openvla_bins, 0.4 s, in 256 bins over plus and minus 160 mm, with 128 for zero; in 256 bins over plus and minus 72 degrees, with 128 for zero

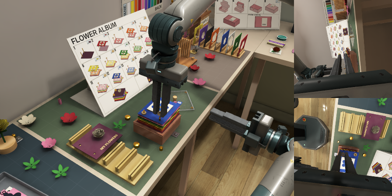R 40 39 811, -3 80 59, -84 -34 42, 15. L 219 55 865, -79 -38 48, -2 80 59, 13. Base. Camera 631, 2 -80 -59

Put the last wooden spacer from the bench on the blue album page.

128 129 129 128 128 128 23 128 128 128 128 128 128 27 128 128 128
